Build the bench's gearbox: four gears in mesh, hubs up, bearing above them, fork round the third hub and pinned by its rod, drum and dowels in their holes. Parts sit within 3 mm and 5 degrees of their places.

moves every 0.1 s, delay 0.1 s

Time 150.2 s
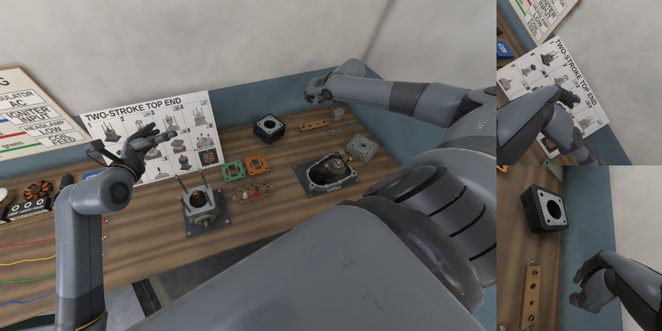C557 R569628421536584540416511553019t517529624i525565625m506565624r487540567e601555311 L438597342562511578574460446096t517513622i529394623m506393625r482393621e427620210

R497493514494508508500e488532505
R498497508491509512500e485535506
R499505500488508515500e482536505
R499512492486507516500e481535503
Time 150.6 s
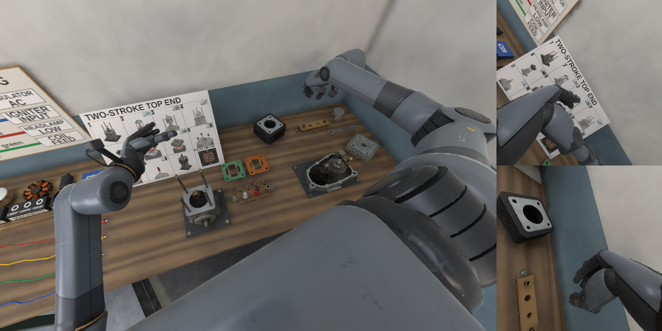C557 R568626425527593526422505562019t517529624i525565625m506565624r487540567e597568313 L438597342562511578574460446096t517513622i529394623m506393625r482393621e427620210

R496517486485504516500e480532502
R494519484486502515500e482525501
R494516485490501512500e487518502
R496510490494500508500e491512500
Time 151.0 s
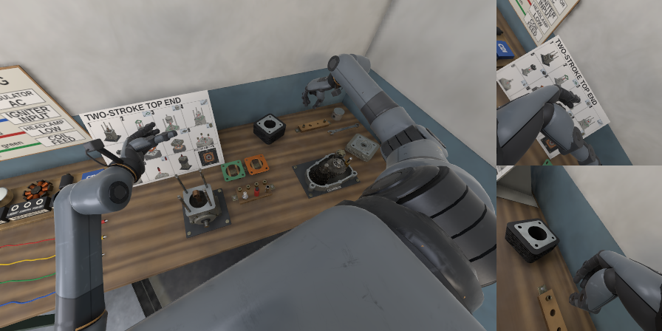C557 R566634418505600504424501565019t517529624i525565625m506565624r487540567e588581314 L438597342562511578574460446096t517513622i529394623m506393625r482393621e427620210

R498504495497500504500
R499500499
hold
hold
R500506500
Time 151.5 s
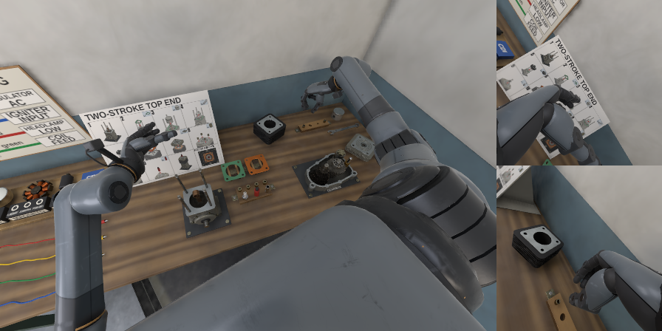C557 R565636416499600500424500565019t517529624i525565625m506565624r487540567e586585314 L438597342562511578574460446096t517513622i529394623m506393625r482393621e427620210

R500513500
R500520500
R500523500500500499500
R500523499
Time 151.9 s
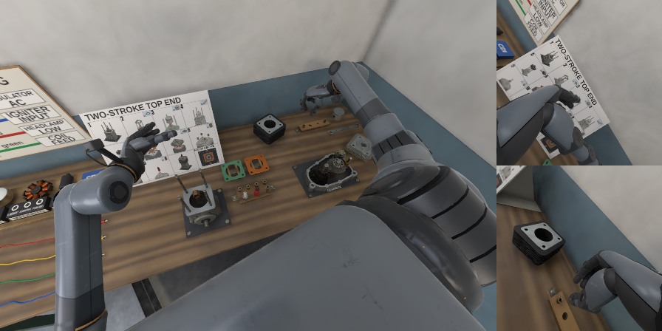C557 R565641416500600500424500565019t517529624i525565625m506565624r487540567e584586315 L438597342562511578574460446096t517513622i529394623m506393625r482393621e427620210

R500518500
R500513500
R500509500
R501505500
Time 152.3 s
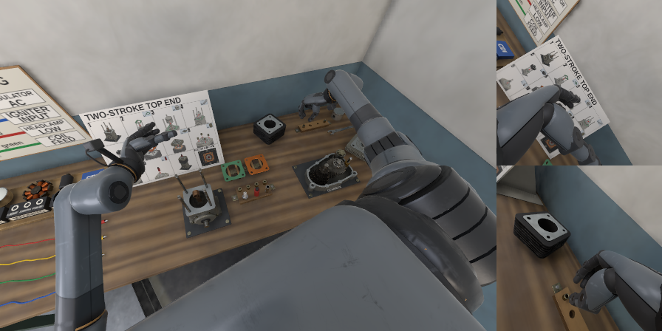C557 R565649416500600500424500565019t517529624i525565625m506565624r487540567e581588315 L438597342562511578574460446096t517513622i529394623m506393625r482393621e427620210

R500502500
hold
hold
hold
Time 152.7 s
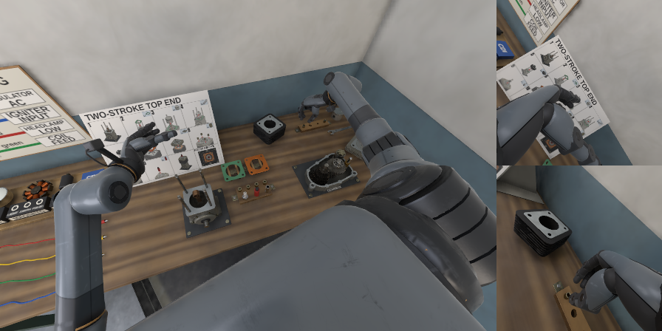C557 R565651416500600500424500565019t517529624i525565625m506565624r487540567e581588316 L438597342562511578574460446096t517513622i529394623m506393625r482393621e427620210

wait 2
R501506500
R501512500
R501516500500501500500
R500517501
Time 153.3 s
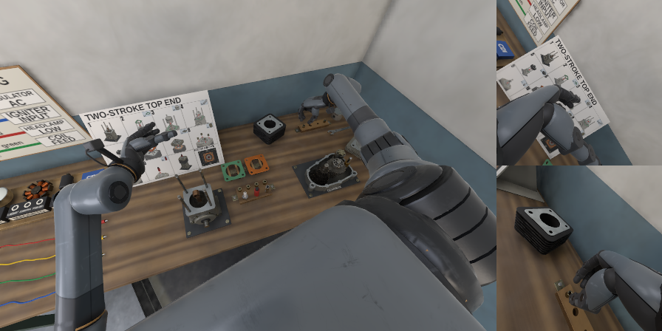C557 R565653416500600500424500565019t517529624i525565625m506565624r487540567e580588316 L438597342562511578574460446096t517513622i529394623m506393625r482393621e427620210

R500515500
R500512500
R500509500
R500506500
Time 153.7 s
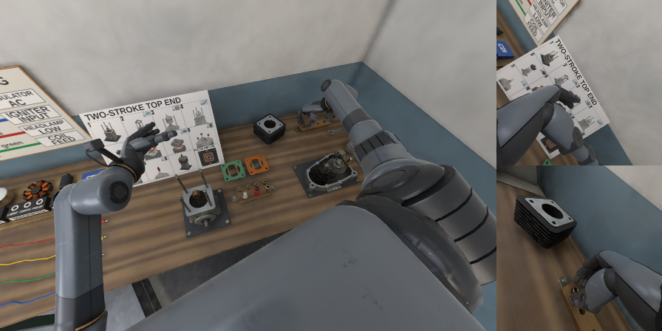C557 R565660416500600500425500566019t517529624i525565625m506565624r487540567e576589318 L438597342562511578574460446096t517513622i529394623m506393625r482393621e427620210

hold
hold
Rt500505500i500497500m500498500
Rt500507500i499495500m500495500
Rt500507499i499494499
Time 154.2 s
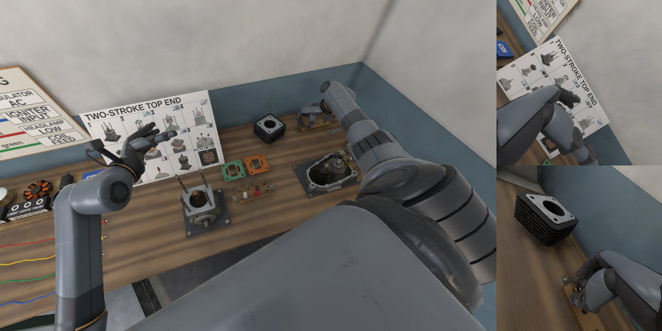C557 R565661417500600500425500566018t517530624i525564625m506565624r487540567e575589318 L438597342562511578574460446096t517513622i529394623m506393625r482393621e427620210

R500501500t500507499i499494500m500495500
Rt500506499i500495500m500495500
Ri500495500m500495500
Rt500500499i500499500m500499500
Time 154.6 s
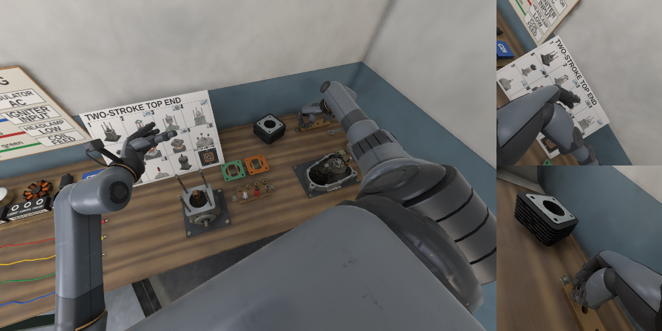C557 R565661417501600500425500566005t517536624i524558625m506559625r487540567e575589318 L438597342562511578574460446096t517513622i529394623m506393625r482393621e427620210

Rt501507497i500496498m500498498r500500499
Rt501514495i499493497m500495497r500500497
Rt502519493i499491496m500493496
Rt502517494m500493497r500500497
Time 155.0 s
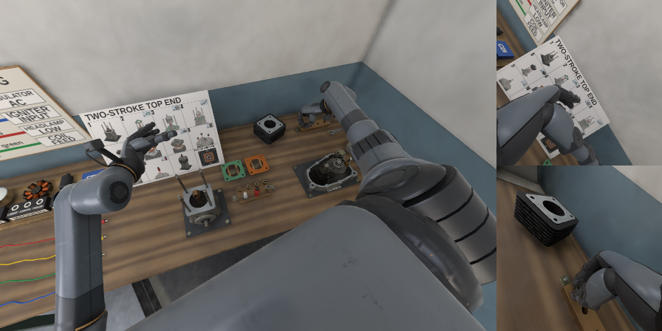C557 R565661417500600500425500566003t517537623i524556624m506557624r487540565e575589318 L438597342562511578574460446096t517513622i529394623m506393625r482393621e427620210

Ri499491497r500500497
Rr500500497
Rm500492496r500500497
hold
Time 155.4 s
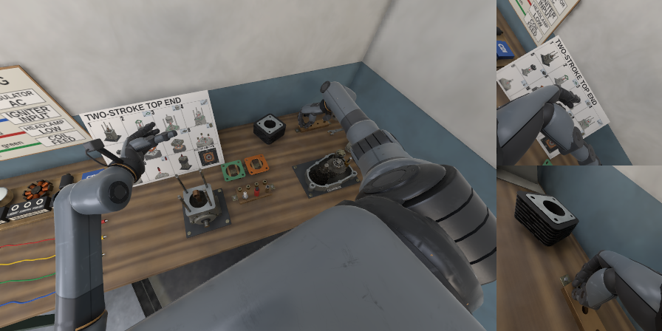C557 R565661416500600500425500566001t517539623i524556624m506557624r487540561e575589318 L438597342562511578574460446096t517513622i529394623m506393625r482393621e427620210

Rr500501497
hold
hold
R500495500r500501499
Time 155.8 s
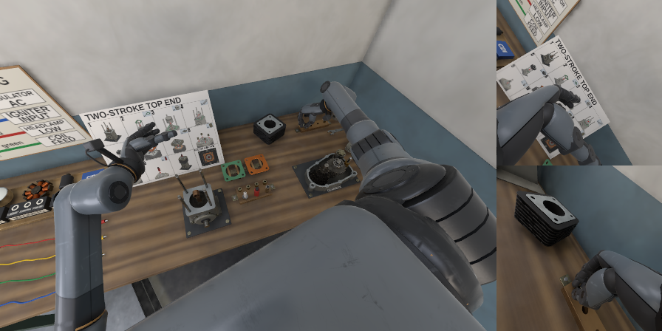C557 R565661416500600500425500566001t517539623i524556624m506557624r487541558e575589318 L438597342562511578574460446096t517513622i529394623m506393625r482393621e427620210

R500489500
R500483500
R500480498500499500500
R499478492500498500500
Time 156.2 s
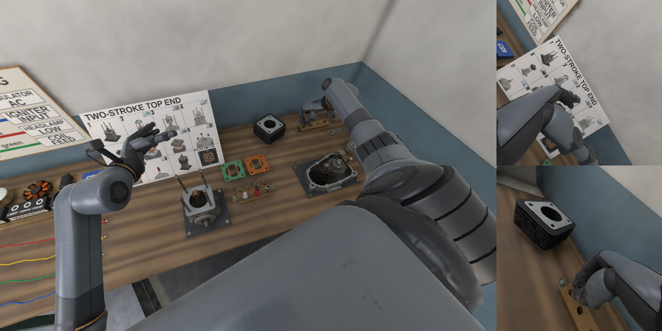C557 R565656416501600500425501566001t517539623i524556625m506557624r487542557e578589317 L438597342562511578574460446096t517513622i529394623m506393625r482393621e427620210

R499478485500496500500
R498479477500495500500
R498480471499494500500
R498482468499493501500
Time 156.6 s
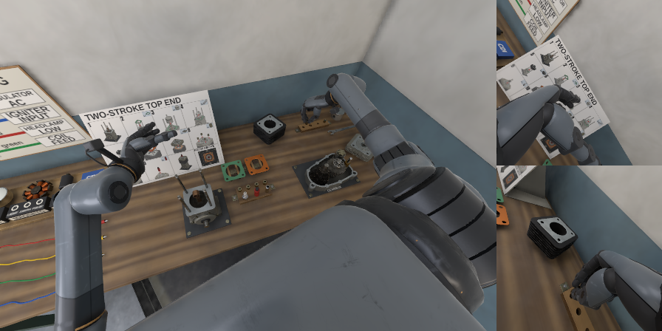C557 R565647409501600500421501561001t517539623i524556625m506557624r487542557e587589309 L438597342562511577574460446096t517513622i529394623m506393625r482393621e427620210

R497484467500493501500
R497486465500493500500
R497488464499492500500
R497488464499491501500
